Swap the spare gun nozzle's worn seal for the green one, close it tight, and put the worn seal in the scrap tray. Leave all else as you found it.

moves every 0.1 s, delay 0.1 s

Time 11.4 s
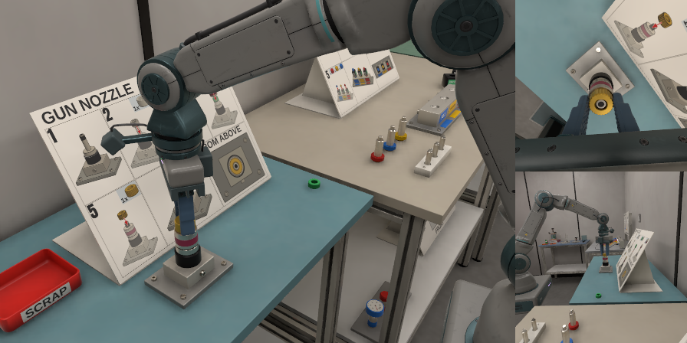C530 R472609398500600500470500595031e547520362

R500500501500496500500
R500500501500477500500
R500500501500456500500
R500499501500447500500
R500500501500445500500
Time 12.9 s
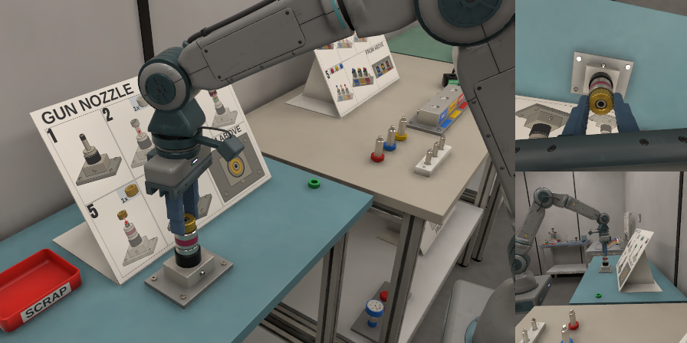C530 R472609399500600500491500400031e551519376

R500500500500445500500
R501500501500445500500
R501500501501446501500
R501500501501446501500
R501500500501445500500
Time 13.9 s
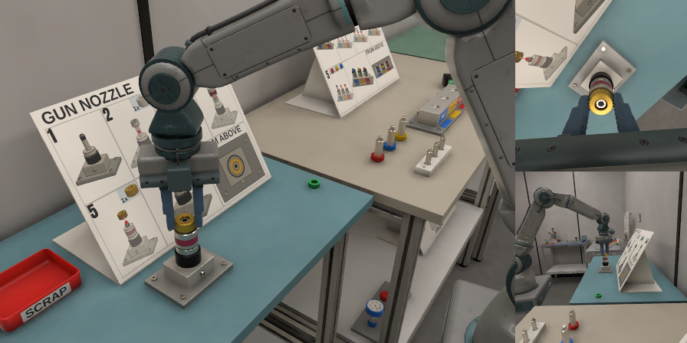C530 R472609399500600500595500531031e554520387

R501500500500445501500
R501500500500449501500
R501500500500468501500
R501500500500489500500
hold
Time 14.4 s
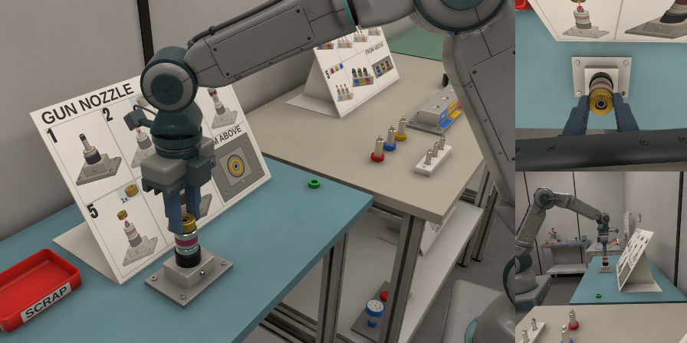C530 R472609399500600500552500585031e555521391

hold
R501500500500500500514
R501500500500500500509
hold
hold
R500500500500504500500
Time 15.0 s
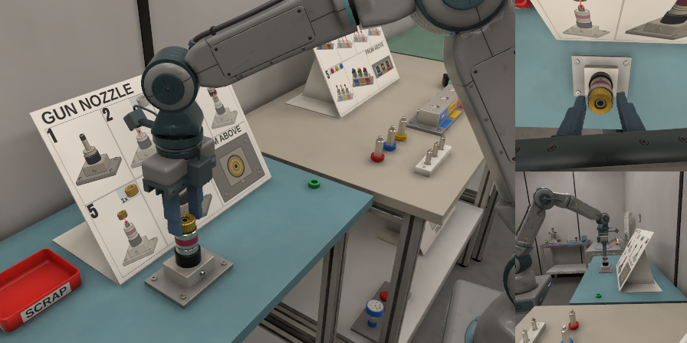C530 R472609399500600500552500585040e555521391

R500500500499523500500
R500500500499544500500
R499499500500553500500
R500499500500555499500
R500500500500555499500
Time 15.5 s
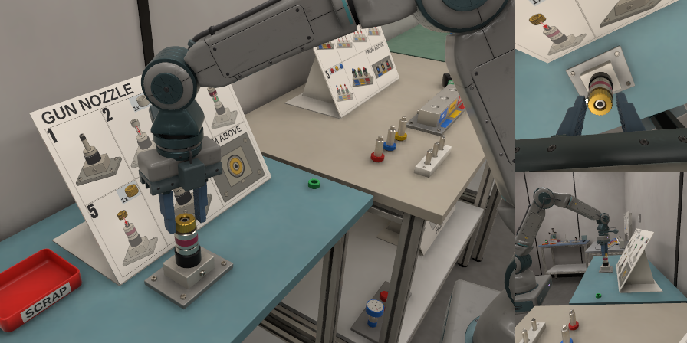C530 R472608399500600500597500526040e554520387

R500500500500555500500
R500500500500555500500
R500500500500555500500
R499500500500555500500
R500500500499555500500
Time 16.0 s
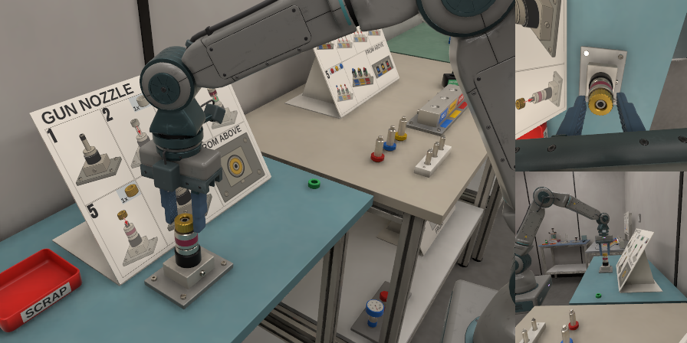C530 R472609399500600500571500429040e553519381

R500500500499555500500
R500500501500554499500
R500499500500554499500
R501500500499555500500
R501500501500555500500
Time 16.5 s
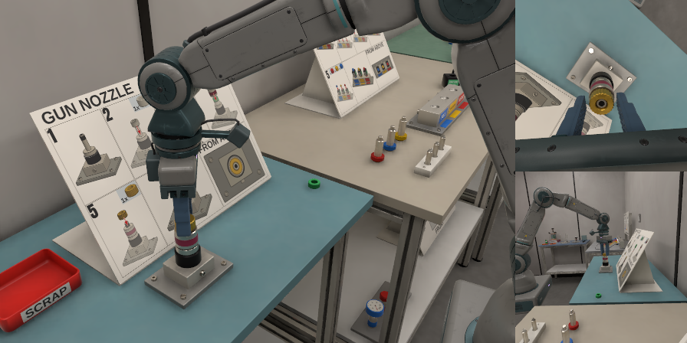C530 R472609399500600500475500403040e551519376

R500500500500555500500
R499500500500555500500
R500500500499555500500
R500500500499555500500
R500500500500555500500
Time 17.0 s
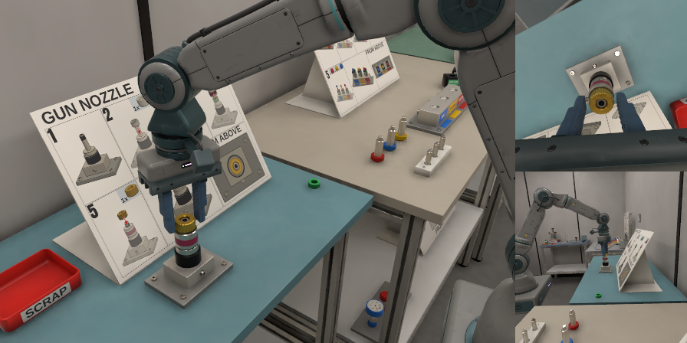C530 R472609399500600500404500473040e550519371

R500500500500554500500
R501500500499554500500
R501500500499555500500
R500500500500555500500
R500500500500555500500
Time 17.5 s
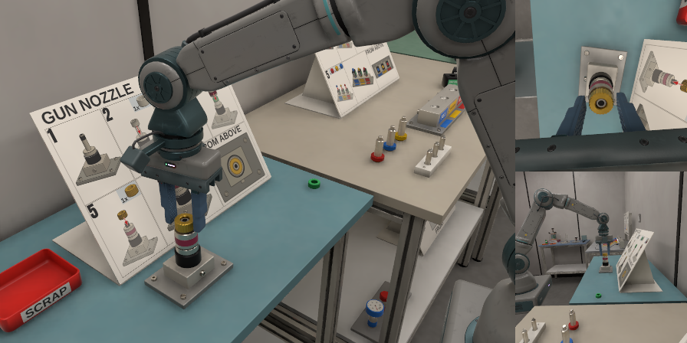C530 R472609399500600500428500570040e548519365

R500500500500551500500
R500500501500532500500
hold
R500499500
R500499500500500500460
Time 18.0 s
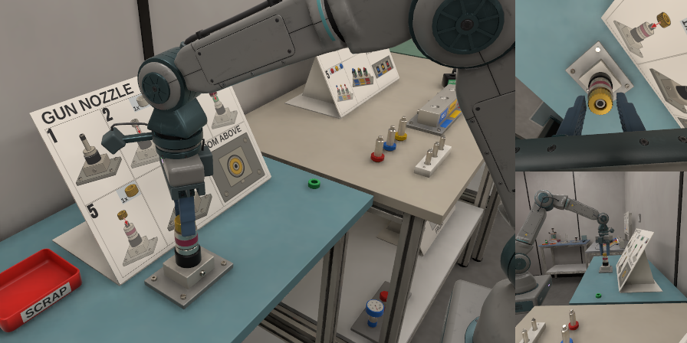C530 R472609399500600500470500595040e547520363

hold
hold
hold
R500500501500496500500
R500500500500476500500
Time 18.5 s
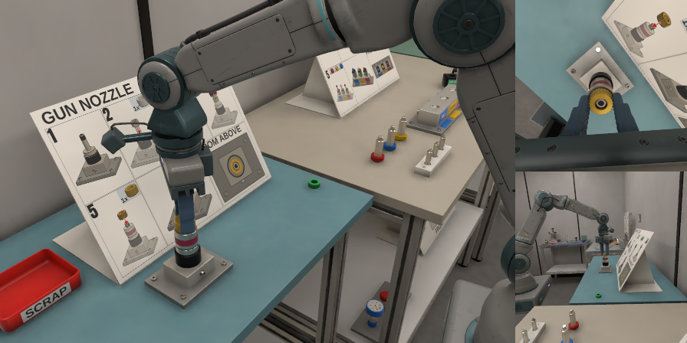C530 R472609399500600500464500593030e547520363

R500500500500456500500
R500500500500447500500
R500500500500445500500
R500500500501445500500
R500500500501445500500
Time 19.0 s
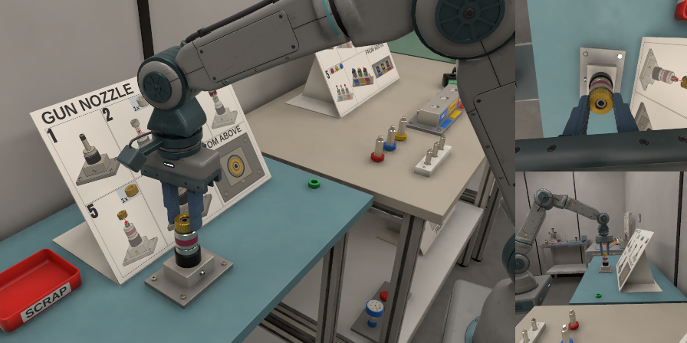C530 R472608399500600500402500519030e549519368

R500500500500445501500
R500500500500445501500
R500500500500445501500
R500500500500445501500
R501500500500445501500
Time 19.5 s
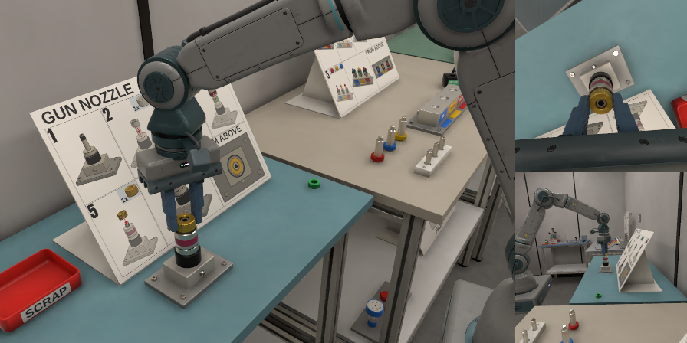C530 R472608399500600500434500425030e550519373

R501500500500446501500
R501500500500446500500
R501500500500445500500
R501500500500445500500
R501500500501445500500
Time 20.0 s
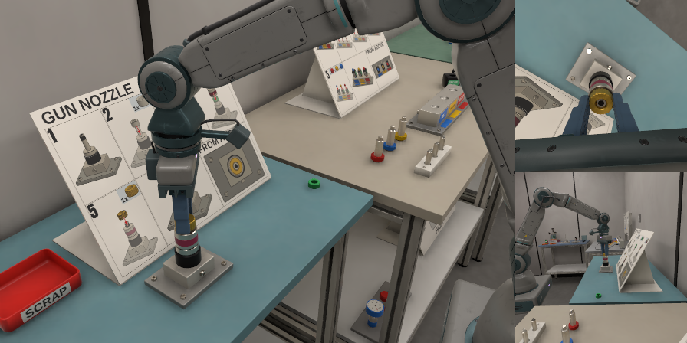C530 R472608399500600500522500402030e552519378

R501500500500445501500
R501500501500445501500
R501500501501445500500
R501500501501445500500
R501500501501445501500
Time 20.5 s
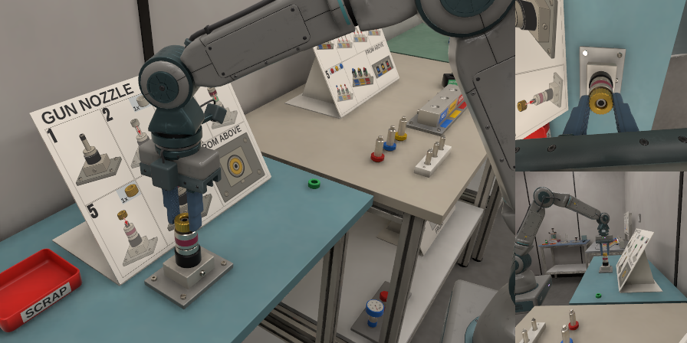C530 R472608398500600499595500470030e553520384

R501500501501445501500
R501500501501445501500
R500500500500445501500
R500500500500445501500
R500500500500449501500
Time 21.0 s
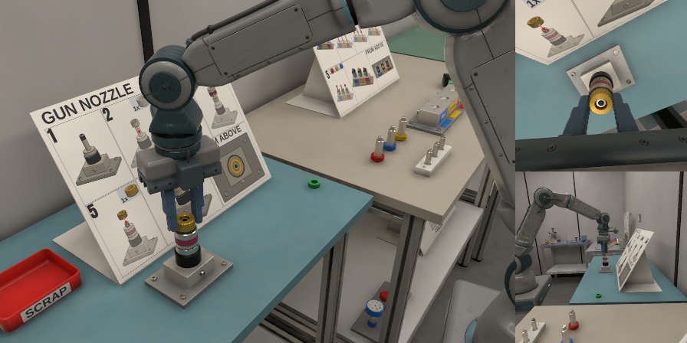C530 R472608399501600500574500567030e554521390

R500500500500469501500
R500500500500489501500
hold
hold
R500500501500500500514
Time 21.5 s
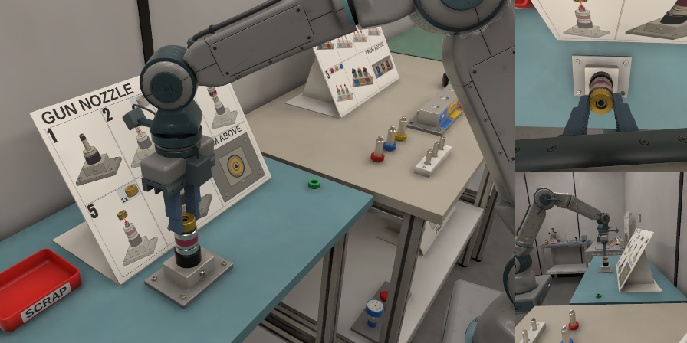C530 R472608399501600500552500585030e555521391

R500500501500500500510
hold
hold
R500500499500504501500
R500500500500523500500
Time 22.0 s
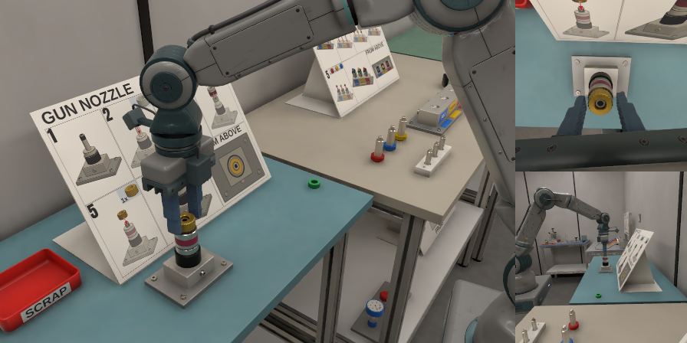C530 R472608399500600500554500584040e555521391

R500500500500544500500
R500500500500553500500
R501500500499555500500
R500500500499555500500
R500500500500555500500
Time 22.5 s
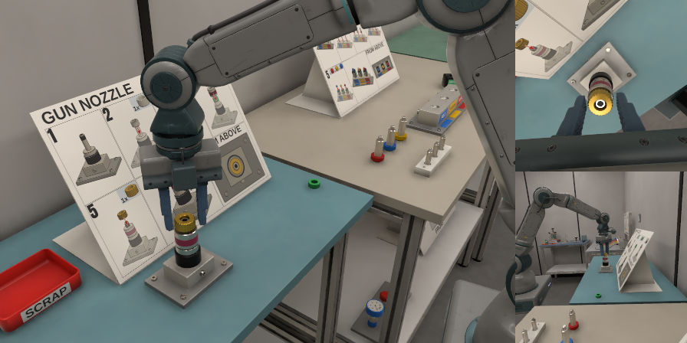C530 R472609399500600499600500505040e554520386

R500499500500555499500
R500499500500555499500
R499500500500555500500
R500500500500555500500
R501500500499555500500
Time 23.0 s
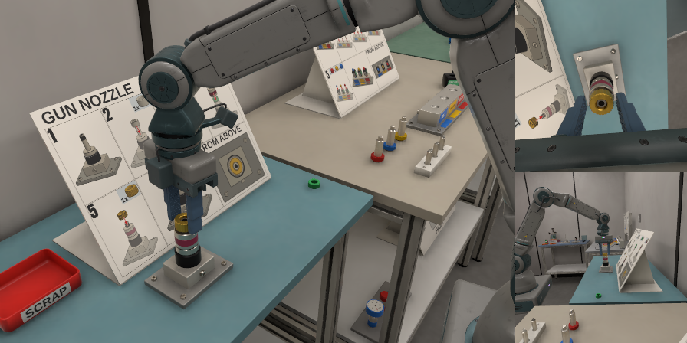C530 R472608399500600500545500411040e553519380

R500500500499554500500
R500500500500554500500
R500500500500555499500
R500500501499555499500
R500500501499555500500
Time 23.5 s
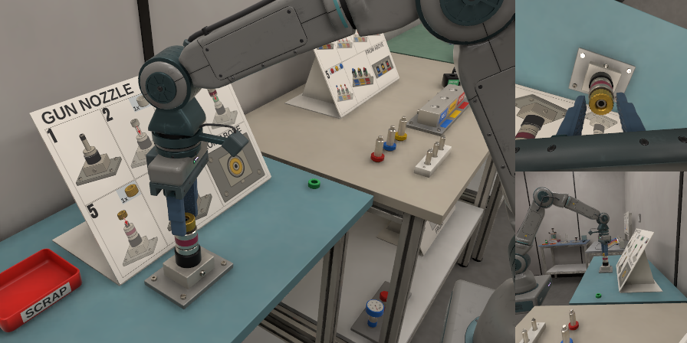C530 R472608399500600500455500411040e551519375

R500500500500555500500
R500499499500555500500
R500500500500555500500
R501500501500554500500
R500500500499554500500
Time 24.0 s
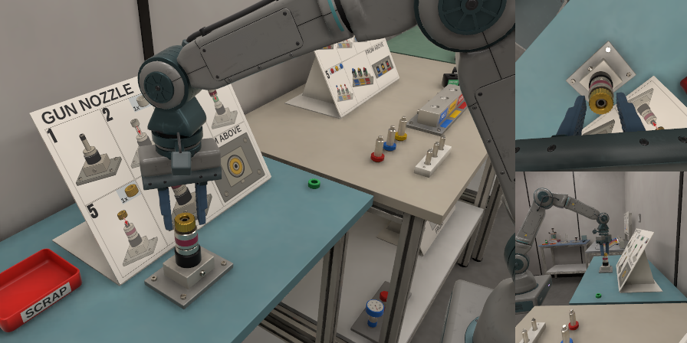C530 R472608399500600500400500504040e550519370

R500500500499555500500
R500500500500555500500
R500500500500551500500
R500500500500532500500
hold
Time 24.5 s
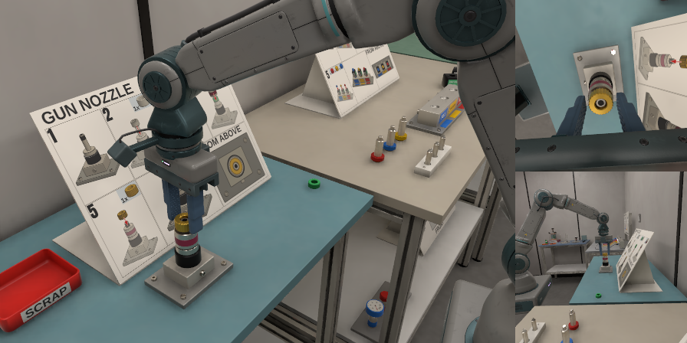C530 R472608399500600500433500574040e548519365

hold
R500500500500500500460
hold
hold
hold
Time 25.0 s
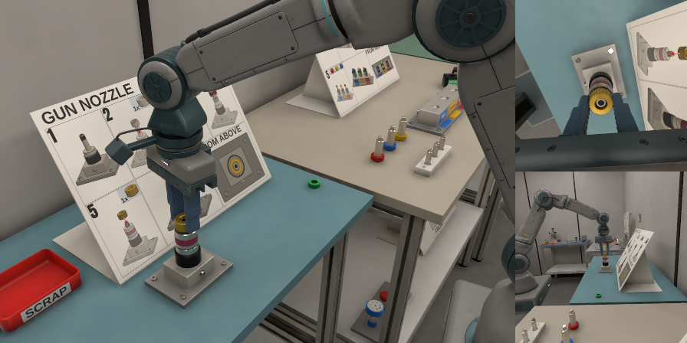C530 R472608399500600500434500575030e548519365

R500500500500496500500
R500500500500477500500
R500500500500456500500
R500500500500447500500
R500500500500445500500
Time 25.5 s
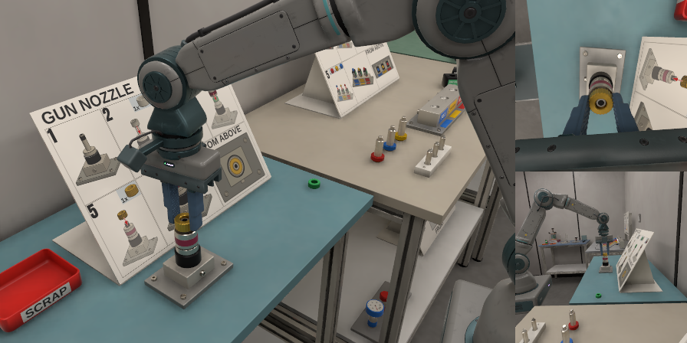C530 R472608399500600500404500530030e549519368

R500500500500445500500
R500500500500445500500
R500500500501445501500
R500500500501445501500
R501500500500445500500
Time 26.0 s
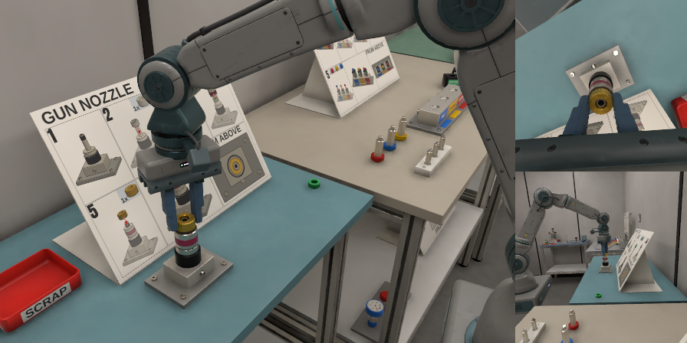C530 R472608399500600500434500425030e551519373

R501500500500445500500
R501500500500445500500
R501500500500445500500
R501500500500445501500
R501500500500445501500
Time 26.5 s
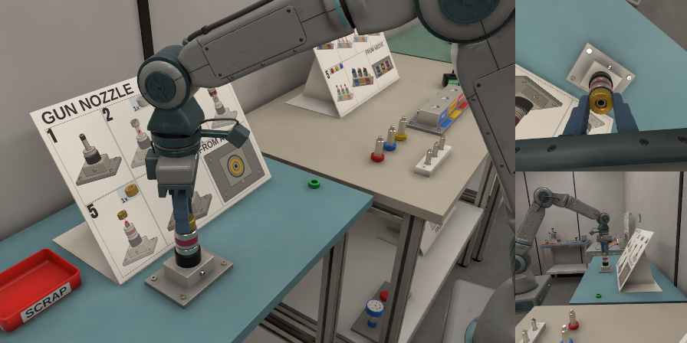C530 R472608398500600500522500402030e552519378

R501500501501445500500
R501500501501445500500
R501500501501446501500
R501500501501446501500
R501500501501445501500
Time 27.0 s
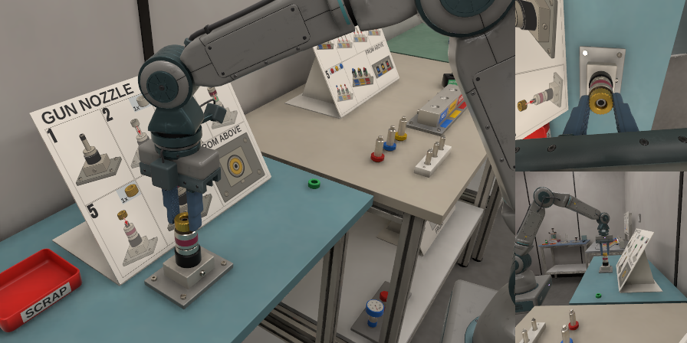C530 R472608398500600499595499469030e553519384

R501500501501445501500
R501500501501445501500
R500500501500445501500
R500500501500445501500
R500500501500449501500
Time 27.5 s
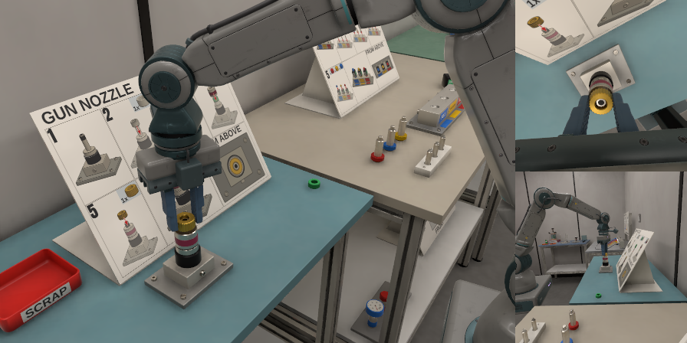C530 R472608398501600500574499567030e554521390

R500500501500468501500
hold
hold
hold
R500500501500500501514
R500500501500500501510
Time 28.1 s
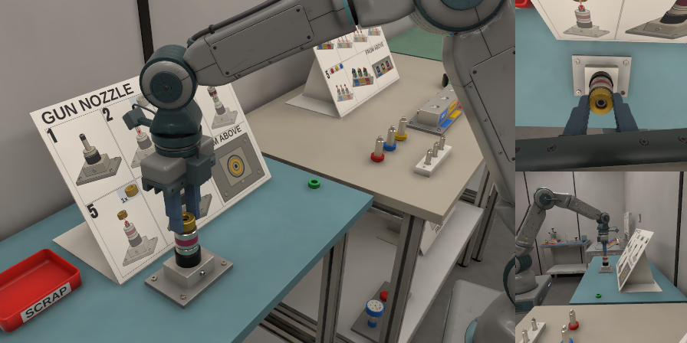C530 R472608399501600500553500585030e555521391

hold
hold
R500500499500513500500
R500500499500535500500
R500500499499549500500
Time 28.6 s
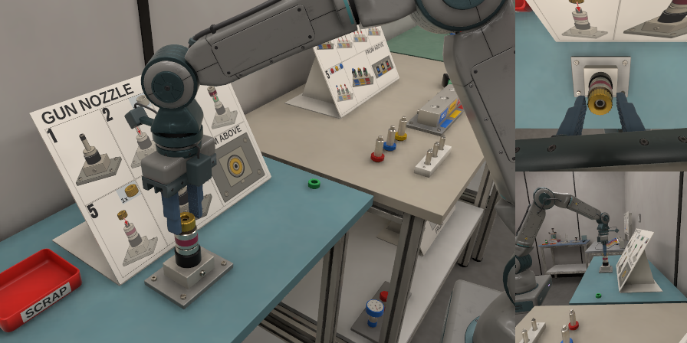C530 R472608399500600500572500570040e555521390

R500499500499554500500
R500499501500555499500
R500500500500555499500
R500500499500555500500
R500500500500555500500
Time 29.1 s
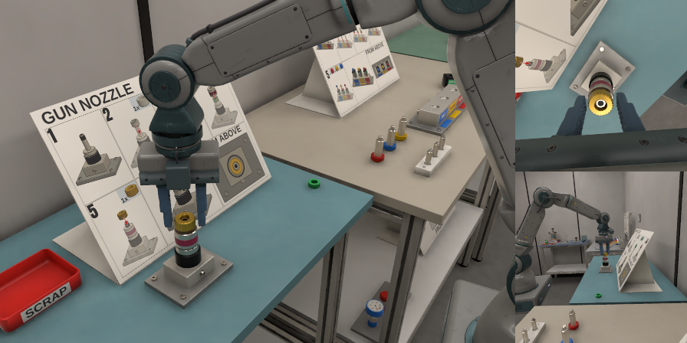C530 R472608399500600500599500484040e554519384

R500500500500554500500
R500500500499554500500
R500500500499555500500
R500500500500555499500
R500500500500555499500
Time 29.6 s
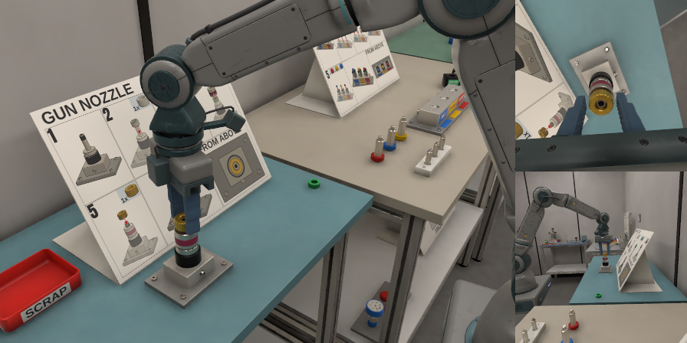C530 R472608399500600500526500403040e552519378

R500499500500555500500
R500499500500555500500
R500500500499555500500
R500500500499555500500
R500500500500554500500
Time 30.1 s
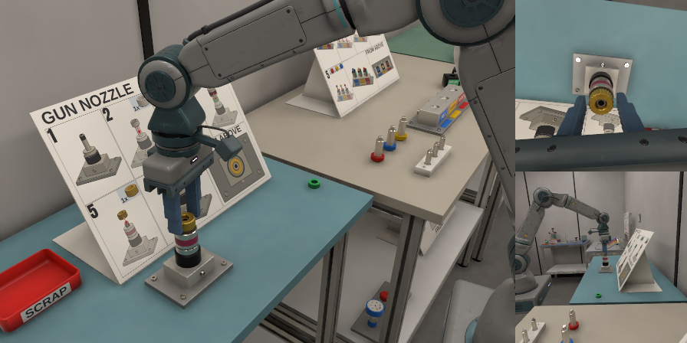C530 R472608399500600500437500422040e551519373

R500500500500554500500
R500500500499555500500
R500500501499555500500
R500500500500555500500
R500500500500555500500
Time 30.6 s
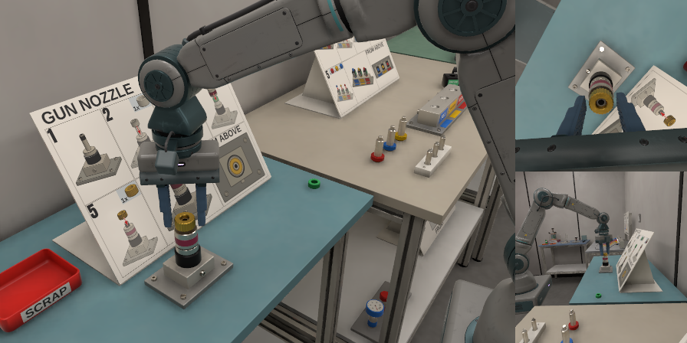C530 R472608399500600500403500525040e549519368

R500500500500555500500
R500500500500542500500
R500500500500520500500
hold
hold
